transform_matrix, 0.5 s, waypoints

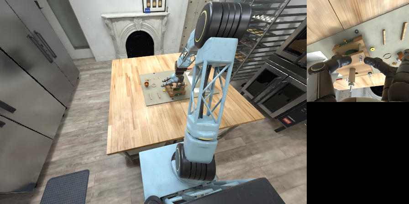R 726 -196 1104, 26 -9 -96, 39 92 2, 32, tips 0 -29 157, 30 124 157, 0 26 160, -30 122 159. Base. Camera 14 187 1793, 62 -14 -77, -22 -98 0
matrix: -0.880 0.394 0.264 0.726 0.384 0.919 -0.089 -0.196 -0.278 0.023 -0.960 1.104; gripper: 0.032; thumb: 0.000 -0.029 0.157; index: 0.030 0.124 0.157; middle: 0.000 0.026 0.160; ring: -0.030 0.122 0.159
base: 0.000 0.000 0.000

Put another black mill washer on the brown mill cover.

matrix: -0.916 0.277 0.291 0.714 0.279 0.960 -0.035 -0.196 -0.289 0.049 -0.956 0.950; thumb: 0.000 -0.028 0.158; index: 0.030 0.125 0.156; ring: -0.030 0.125 0.156
